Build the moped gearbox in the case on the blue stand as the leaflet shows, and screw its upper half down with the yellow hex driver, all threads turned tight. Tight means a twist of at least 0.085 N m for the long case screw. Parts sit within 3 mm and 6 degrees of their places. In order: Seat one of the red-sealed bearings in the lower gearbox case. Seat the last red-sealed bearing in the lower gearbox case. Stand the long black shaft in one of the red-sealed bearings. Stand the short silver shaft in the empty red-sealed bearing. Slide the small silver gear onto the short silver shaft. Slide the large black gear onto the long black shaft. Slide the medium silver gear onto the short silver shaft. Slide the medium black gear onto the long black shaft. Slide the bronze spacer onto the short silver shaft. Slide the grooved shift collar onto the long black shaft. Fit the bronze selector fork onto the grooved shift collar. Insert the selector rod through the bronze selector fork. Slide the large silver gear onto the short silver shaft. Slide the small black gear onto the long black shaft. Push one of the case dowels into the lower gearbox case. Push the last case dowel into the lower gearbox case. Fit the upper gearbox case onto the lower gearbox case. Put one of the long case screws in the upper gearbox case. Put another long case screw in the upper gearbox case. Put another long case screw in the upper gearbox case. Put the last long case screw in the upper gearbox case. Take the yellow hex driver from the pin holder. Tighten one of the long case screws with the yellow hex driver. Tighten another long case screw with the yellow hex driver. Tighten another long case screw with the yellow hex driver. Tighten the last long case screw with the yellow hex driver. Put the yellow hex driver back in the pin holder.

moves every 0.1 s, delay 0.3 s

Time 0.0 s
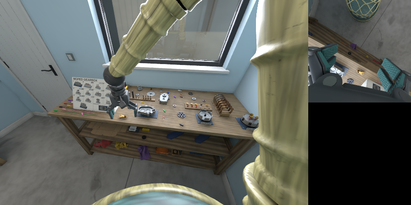C538 R457601352499600500401499489112e537467305

hold
B500500504
B500500516
B500500532
R498500500 B500500546
R497500499 B500500558
R498500499 B500500566
B500500569
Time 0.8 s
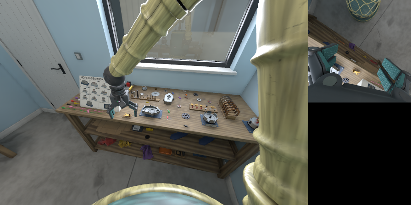C538 R457601352499600500401499489112e537467305

B500500569
B500500564
B500500556
B500500545
B500500531
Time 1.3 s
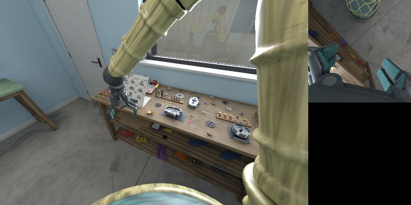C538 R456601352499600500401499489112e537467305

R501500500 B500500516
R502500500 B505500498
B517500481
B531499465
R501502505 B543498451
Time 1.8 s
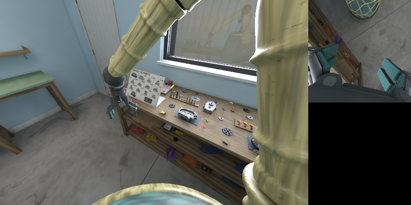C538 R457601352500600501401500489112e537467306

R502502504 B551497444
B557497440
B556497442
B550497446
R500499499 B541498456
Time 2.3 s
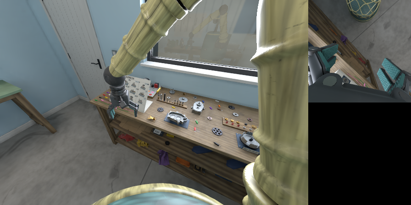C538 R457601352499600500401499489112e536466303

B528499471
R499498497 B514500486
R497499497
hold
hold
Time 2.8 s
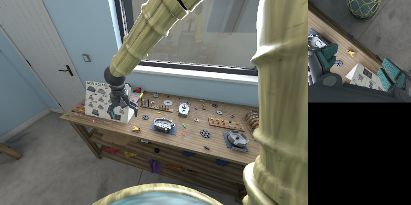C538 R457601352499600500401499489112e538467305

hold
hold
hold
hold
R500504500e500504500
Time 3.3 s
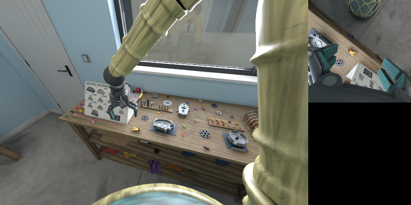C538 R457601352499600500401499489112e537467305

R500512500e500512500
R500519500e500519500
R500522500e499521500
R500522500e499521501
R500518500e501520500
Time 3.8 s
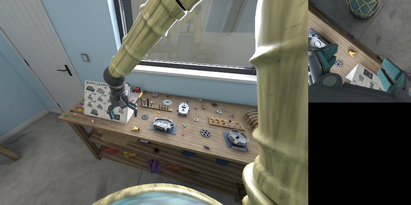C538 R457602352499600500401499489112e537467306

R500510500e502513499
hold
hold
hold
hold
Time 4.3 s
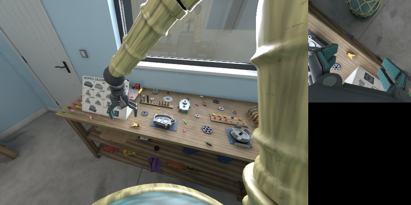C538 R457601352499600500401499489112e537467305

R501501500500500500460
R509501502500503500460
R520502505500505500460
R533504508500508500463
R542505511500511500500
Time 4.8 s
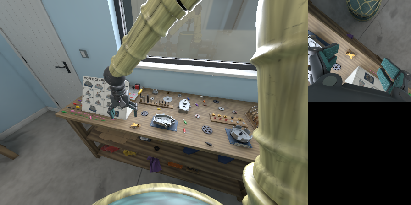C538 R458602352499600500400499490091e538466305

R547505513500513500500e526496496
R550506513500513500500e527497496
R552507513500514500500e525497495
R552506513500514499500e523497495
R551506513500514499500e522498495
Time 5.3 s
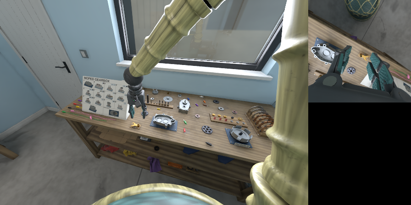C538 R484605359499600500401499513055e550464303

R550506513500513499500e521499496
R551507514500513499500e520499496
R552507514501514499500e520500496
R551506513501514499500
R550505513500513499500
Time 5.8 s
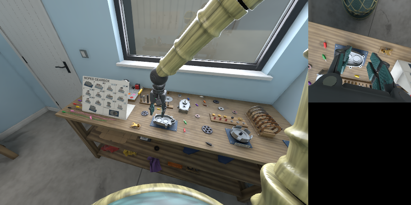C538 R512609366499600500408499538055e564464301

R550506514500513499500
R551506514500513499500e518503500
R551506514500514499500e520504500
R551506514500514499500e518505501
R551507514500513499500e517505502
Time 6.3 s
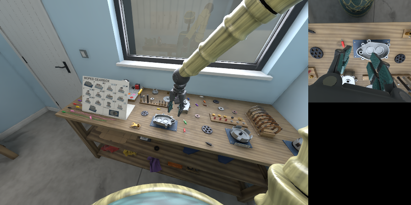C538 R538612372499600500419499559055e576465300

R550506514501513499500e517506502
R551506514501514499500e517507503
R551506514500514499500e517508504
R551506514500513499500e517509505
R551506515500513499500e516509505
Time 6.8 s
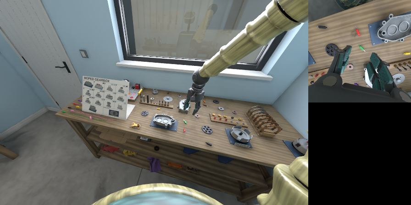C538 R566616379499600500437499578055e588469301

R551506514500514499500e516510505
R551506514501514499500e516511506
R551506514501513499500e517511507
R550506514500513499500e517512508
R551507514500514499500e517514508
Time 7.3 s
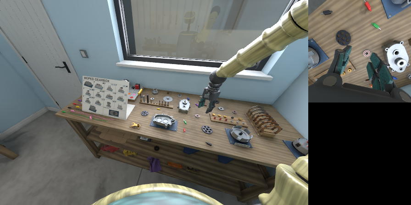C538 R598620387499600500461499592055e599475303

R550506514500514499500e516515508
R550506514500513499500
R551506515501513499500
R550506514501513499500
R550506513500513500500e518519509
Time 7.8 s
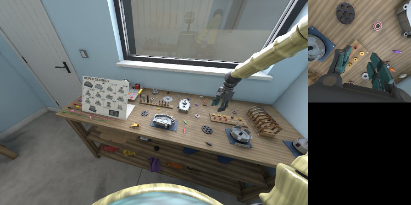C538 R626623395500600500486500599055e609483307

R550506514500514500500e519521509
R551507514501514499500e517522510
R550506514501513499500e516523511
R548507513500513499500e516524512
R541513511500511499500
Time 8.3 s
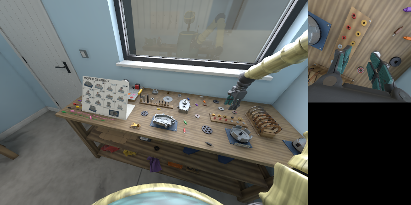C538 R654627402499600500512500599055e619494312

R531520508500508499500
R517523505501505499500
R505520502
R500511500
hold
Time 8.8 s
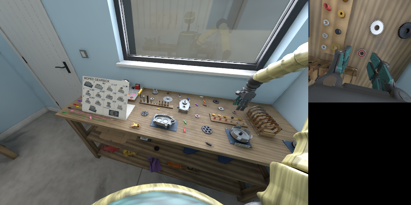C538 R671637406500600500527500596055e626507319

hold
hold
hold
R499500500
hold
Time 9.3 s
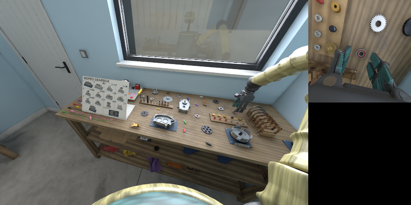C538 R672639406500600500527499596055e627509320

hold
R498498500
hold
hold
R501505501
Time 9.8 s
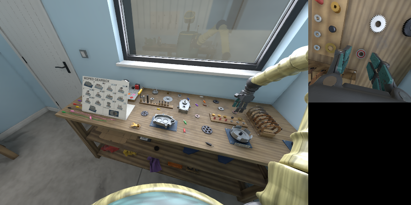C538 R671639406500600500527500596055e626509320

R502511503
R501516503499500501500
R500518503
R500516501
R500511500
